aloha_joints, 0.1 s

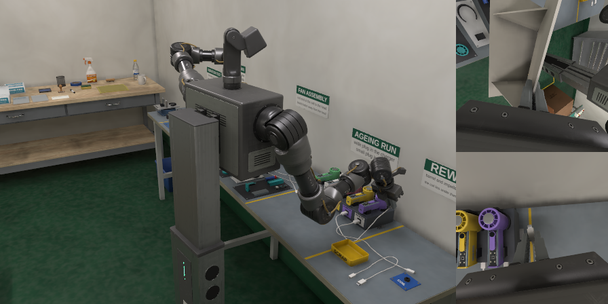R joints 23 0 0 94 47 -88 -48, 615 -323 941, 48 -3 -88, -1 -100 3, 12. L joints 142 69 -138 116 -83 46 -88, 333 416 1198, -31 -39 -87, -54 -67 50, 3. Torso joints 872. Base. Camera -773 -1149 1782, 53 76 -38, 82 -57 -1
[2.476, 1.204, -2.401, 2.027, -1.454, 0.799, -1.528, 0.02, 0.405, -0.002, 0.003, 1.637, 0.818, -1.528, -0.831, 0.11, 0.872, 0.000, 0.000, 0.000]

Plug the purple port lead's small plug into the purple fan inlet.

[2.477, 1.205, -2.400, 2.027, -1.456, 0.804, -1.530, 0.00, 0.343, 0.105, -0.267, 1.741, 0.934, -1.605, -0.649, 0.00, 0.872, 0.000, 0.000, 0.000]
